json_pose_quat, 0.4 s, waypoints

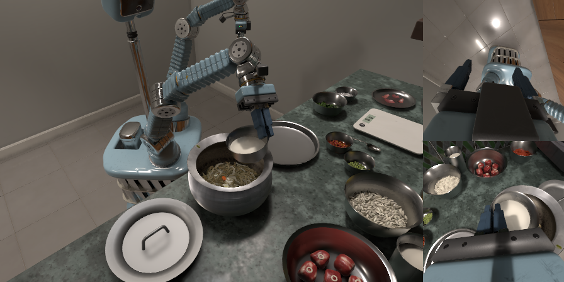R 493 -580 178, 24 -73 -63, -90 -42 14, 9. L 425 202 117, 0 0 -100, 0 -100 0, 94. Camera 429 -1143 606, -10 77 -63, 99 9 -5
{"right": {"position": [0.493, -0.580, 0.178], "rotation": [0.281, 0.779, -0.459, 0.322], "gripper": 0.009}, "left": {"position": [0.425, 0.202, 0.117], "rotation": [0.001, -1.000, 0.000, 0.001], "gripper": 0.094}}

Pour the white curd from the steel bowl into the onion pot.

{"right": {"position": [0.493, -0.579, 0.179], "rotation": [0.282, 0.779, -0.459, 0.322], "gripper": 0.000}, "left": {"position": [0.424, 0.202, 0.116], "rotation": [0.000, -1.000, 0.000, 0.001]}}
